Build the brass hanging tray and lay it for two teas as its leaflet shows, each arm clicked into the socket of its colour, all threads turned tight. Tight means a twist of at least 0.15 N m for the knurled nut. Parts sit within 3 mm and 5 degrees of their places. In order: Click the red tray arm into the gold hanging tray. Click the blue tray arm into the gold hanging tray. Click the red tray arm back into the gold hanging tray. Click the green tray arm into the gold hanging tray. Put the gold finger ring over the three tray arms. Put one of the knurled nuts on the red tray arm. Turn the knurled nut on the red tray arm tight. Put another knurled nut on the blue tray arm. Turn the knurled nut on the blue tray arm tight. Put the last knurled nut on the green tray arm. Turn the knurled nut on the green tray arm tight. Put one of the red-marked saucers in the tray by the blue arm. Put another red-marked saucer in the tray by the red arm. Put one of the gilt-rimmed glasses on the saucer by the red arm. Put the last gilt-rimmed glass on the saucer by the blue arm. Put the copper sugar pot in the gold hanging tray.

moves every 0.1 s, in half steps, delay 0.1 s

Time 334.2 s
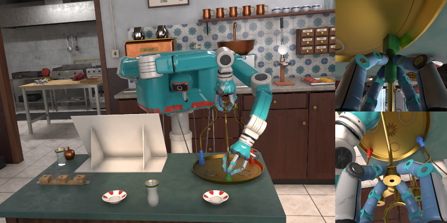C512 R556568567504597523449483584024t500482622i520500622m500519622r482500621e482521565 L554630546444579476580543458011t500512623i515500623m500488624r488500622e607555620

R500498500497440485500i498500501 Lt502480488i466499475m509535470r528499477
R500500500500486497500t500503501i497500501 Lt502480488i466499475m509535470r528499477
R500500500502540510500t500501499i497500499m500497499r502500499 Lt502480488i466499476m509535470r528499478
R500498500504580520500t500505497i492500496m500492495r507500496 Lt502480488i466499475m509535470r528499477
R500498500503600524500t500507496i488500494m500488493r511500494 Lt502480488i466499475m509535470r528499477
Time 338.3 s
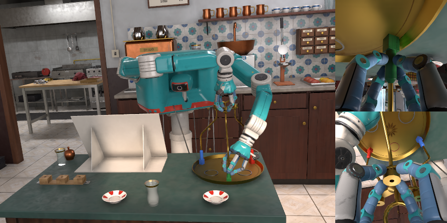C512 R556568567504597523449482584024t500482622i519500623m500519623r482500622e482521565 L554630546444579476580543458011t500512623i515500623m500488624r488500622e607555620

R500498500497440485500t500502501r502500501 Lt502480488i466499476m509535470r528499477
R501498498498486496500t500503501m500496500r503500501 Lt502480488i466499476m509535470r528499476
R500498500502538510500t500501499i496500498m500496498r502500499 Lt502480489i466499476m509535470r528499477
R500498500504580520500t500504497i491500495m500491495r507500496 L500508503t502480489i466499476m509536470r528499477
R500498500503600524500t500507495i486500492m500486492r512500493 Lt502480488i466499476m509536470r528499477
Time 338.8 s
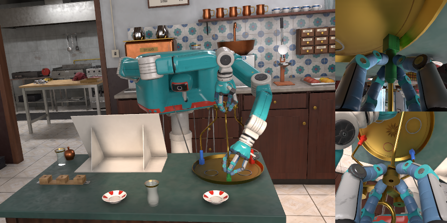C512 R556568567504597523423488563022t500482623i518500624m500518624r482500623e482522565 L554630546444579476580543458011t500513623i515500623m500488624r488500622e607555620

R502498501503598524500t500506497i489500495m500489495r510500495 Lt502480488i466499476m509535470r528499477
R502498501504562514500t500501500i497500499m500497499r503500499 Lt502480488i466499476m509535470r528499477
R500496500500516503500t500498502i502500501m500502501r498500502 Lt502480488i466499476m509535470r528499477
R500496500498460490500t500497501i503500500m500503500r496500501 Lt503480488i466499476m509535470r528499477
R500498500497418482500t500496501i504500501m500504500r495500501 Lt503480488i466499476m509535470r528499477
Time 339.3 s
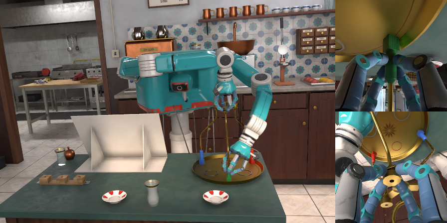C512 R556568567504597523476479595022t500483622i518500623m500518623r483500622e482520565 L554630546444579476580543458011t500513623i515500623m500488624r488500622e607555620

R500500500497400476500i504500500 Lt503480488i466499476m509535470r528499477
R499498502497404476500t500504500i496500500m500496500r504500500 Lt503480488i466499476m509535470r528499477
R499498502497438485500t500504499i494500498m500494498r505500498 Lt503480488i466499476m509535470r528499477
R500498500498486496500t500503500i496500500m500497500r503500500 Lt503480488i466499476m509535470r528499477
R500498500502540510500t500502499i496500498m500497498r503500498 Lt503480488i466499476m509535470r528499477
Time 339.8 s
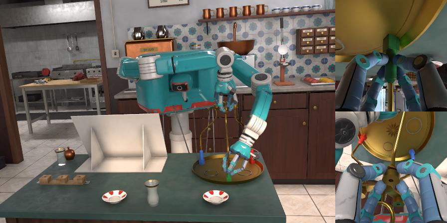C512 R556568567504597523416491554023t500482623i519500623m500518623r482500623e482522565 L554630546444579476580543458011t500513623i515500623m500488624r488500622e607555620

R500498500504580520500t500505498i491500496m500492497r508500497e503498500 Lt503480488i466499476m509535470r528499477
R500498500505600525500t500509495i486500493m500486493r513500493 Lt503480488i466499476m509535470r528499477
R502498501503598524500t500507497i489500495m500489495r510500496 Lt503480488i466499476m509535470r528499477
R502498501503562515500t500501500i497500499m500497499r503500499 Lt503480488i466499476m509535470r528499477
R500496500502514504500t500498501i502500501m500502500r498500501 Lt503480488i466499476m509535470r528499477
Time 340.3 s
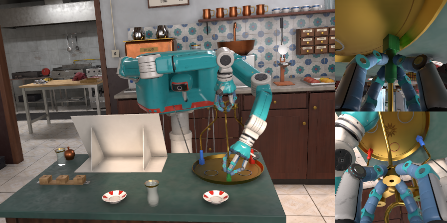C512 R556568567504597523468480593020t500484622i517500623m500517623r484500622e482520565 L554630546444579476580543458011t500513623i515500623m500488624r488500622e607555620

R500498500498460490500t500497501i503500501m500503500r496500501 Lt503480488i466499476m509535470r528499477
R499498502496420480500t500496500i504500500m500504500r495500500 Lt503480488i466499476m509535470r528499477
R499498502497400476500m500503500 Lt503480488i466499476m509535470r528499477
R500498500497402476500t500504500i496500500m500496500r503500501 Lt503480488i466499476m509535470r528499477
R500498500497440485500t500504499i494500498m500495498r504500499 Lt503480488i466499476m509535470r528499477
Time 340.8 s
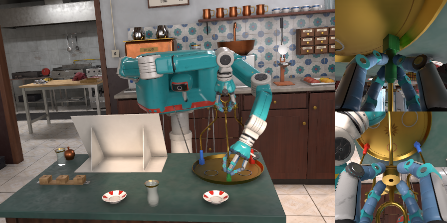C512 R556568567504597523433485573028t500479623i521500623m500521623r479500622e482522565 L554630546444579476580543458011t500513623i515500623m500488624r488500622e607555620

R500498500500486497500t500502500i497500500m500497500r501500501 Lt503480488i466499476m509535471r528499477
R500498500502540510500t500501500i497500499r501500500 Lt503480488i466499476m509535470r528499477
R500498500503580521500t500504498i493500497m500494498r506500498 Lt503480488i466499476m509535470r528499477
R500498500503600524500t500508496i487500494m500488494r512500494 Lt503480488i466499476m509535470r528499477
R502498501503598524500t500506497i491500496m500491496r508500496 Lt503480487i466499476m509535470r528499477
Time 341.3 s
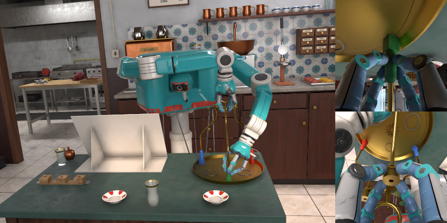C512 R556568567504597523436485575022t500483623i518500623m500518623r482500623e482521565 L554630546444579476580543458011t500513623i515500623m500488624r488500622e607555620

R500498503504562514500t500501500i497500499m500498499r501500499 Lt503480487i466499476m509535470r528499477
R500496500500514503500t500498501i502500501m500502501r497500501 Lt503480488i466499476m509535470r528499477
R500496500498460490500t500497500i503500500m500503500r496500501 Lt503480488i466499476m509535470r528499477
R500498503497420482500t500495500i505500500m500504500r495500501 Lt503480488i466499476m509535470r528499477
R499500502497400476500 Lt503480488i466499476m509535470r528499477
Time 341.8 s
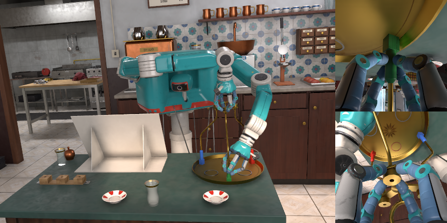C512 R556568567504597523465480592024t500482623i519500623m500519623r481500623e482520565 L554630546444579476580543458011t500512623i515500623m500488624r488500622e607555620

R498500499497402476500t500504500i496500500m500496500r504500500 Lt503480488i466499476m509535470r528499477
R500498500497438485500t500504501i495500500m500495500r505500500 L500510503t503480488i466499476m509535470r528499477
R500498500498486496500 Lt503480488i466499476m509535470r528499477
R500498500502540510500t500501499i496500498m500497498r503500498 L500508503t503480488i466499476m509535470r528499477
R500498500504582520500t500505497i491500496m500492496r508500496 Lt503480488i466499476m509535470r528499477
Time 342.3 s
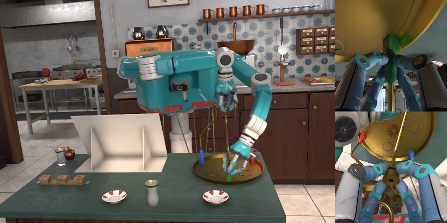C512 R556568567504597523416491554023t500482624i519500624m500518623r482500623e482522565 L554630546444579476580543458011t500512623i515500623m500488624r488500622e607555620

R500498500505600525500t500507496i488500494m500489495r511500495 Lt503480488i466499476m509535470r528499477
R502498501503598524500i489500495m500489495 Lt503480488i466499476m509535470r528499477
R502498501503562515500 Lt503480488i466498476m509535470r528499477
R500496500500524506500r508500496 Lt503480488i466498476m509535470r528499477
Lt503480488i466498476m509535470r528499477
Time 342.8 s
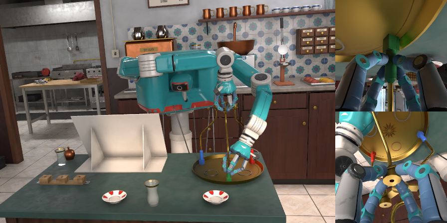C512 R556568567504597523477479595020t500483622i517500623m500517623r484500622e482520565 L554630546444579476580543458011t500512623i515500623m500488624r488500622e607555620

Lt503480488i466498476m509535470r528499477
Rt500504498i492500496m500492496r506500497 Lt503480488i466498476m509535470r528498477
R500496500500498500500t500501499i497500499m500497499r502500499 Lt503480488i466498476m509535470r528498477
R500496500501490498500t500499500i501500500m500501500r499500500 Lt503480488i466498476m509535470r528498477
R500496500499456489500t500498500i502500500m500502500r498500500 Lt503480488i466498476m509535470r528498477
R499498502497420482500t500497500i503500500m500503500r497500500 Lt503480488i466498476m509535470r528498477
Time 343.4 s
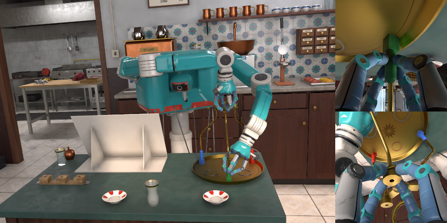C512 R556568567504597523476479595022t500483622i518500623m500518623r483500622e482520565 L554630546444579476580543458011t500512623i515500623m500488624r488500622e607555620

R499500502497400476500 Lt503480488i466498476m509535470r528498477
R500500500497402476500t500502501i496500500m500496500r502500501 Lt503480488i466498476m509535470r528498477
R500498500497440485500t500502501i496500500r502500501 Lt503480488i467498476m509535470r528498477
R500498500498486496500t500503501i496500500m500496500r503500501 Lt503480488i467498476m509535470r528498477
R500498500502540510500t500500499i498500499m500497499r502500499 Lt503480488i466498476m509535470r528498477
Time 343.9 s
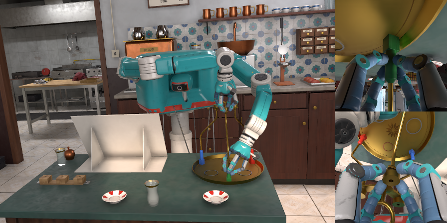C512 R556568567504597523416491554023t500482623i519500623m500518623r482500623e482522565 L554630546444579476580543458011t500512623i515500623m500488624r488500622e607555620

R500498500504582520500t500504498i492500496m500492496r507500496e498500499 Lt503480488i466498476m509535470r528498477
R500498500503600524500t500506496i488500494m500488494r510500494 Lt503480488i466498476m509535470r528498477
R502498501503596524500t500505498i492500496m500491496r507500497 Lt503480488i467498476m509535470r528498477
R502498501503562515500t500501500i498500499m500498499r502500500 L500510503t503480488i466498476m509535470r528498477
R500496500502516504500t500498501i502500501m500502501r498500502 Lt503480488i467498476m509535470r528498477
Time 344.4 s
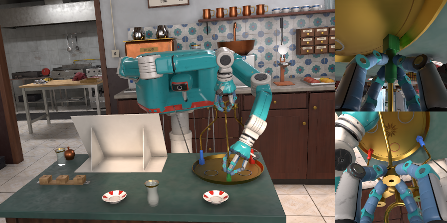C512 R556568567504597523468480593020t500483622i517500622m500517623r484500622e482521565 L554630546444579476580543458011t500512623i515500623m500488624r488500622e607555620

R500496500499460492500t500497500i503500500m500503500r496500501 Lt503480488i467498476m509535470r528498477
R500498500497418482500t500496500i504500500m500504500r495500500 Lt503480488i467498476m509535470r528498477
R500500500495400475500r496500500 Lt503480488i467498476m509535470r528498477
R500498500495404475500t500503501i496500500m500496500r504500500 Lt503480488i467498477m509535471r528498477
R500498500497438485500t500503501i496500500r504500500 Lt503480488i467498477m509535471r528498477
